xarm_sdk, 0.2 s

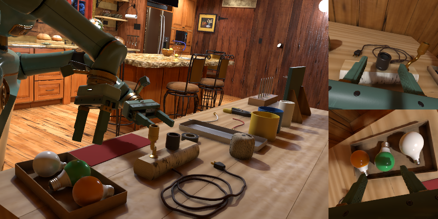R 374 -405 108, -25 -35 -90, -42 88 -22, 71. L 602 -288 101, 35 -91 -21, -93 -36 1, 66. Camera 267 -1060 345, 39 89 -23, 92 -38 11
right.set_servo_cartesian([374.1, -404.9, 108.2, -166.0, -21.3, -159.7])
right.set_gripper_position(549)
left.set_servo_cartesian([601.9, -287.5, 101.0, 177.6, -78.1, -66.7])
left.set_gripper_position(512)

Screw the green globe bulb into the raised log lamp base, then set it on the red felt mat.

right.set_servo_cartesian([372.8, -404.7, 98.6, -165.8, -20.9, -159.8])
left.set_servo_cartesian([599.8, -287.2, 93.2, 179.5, -78.3, -68.5])
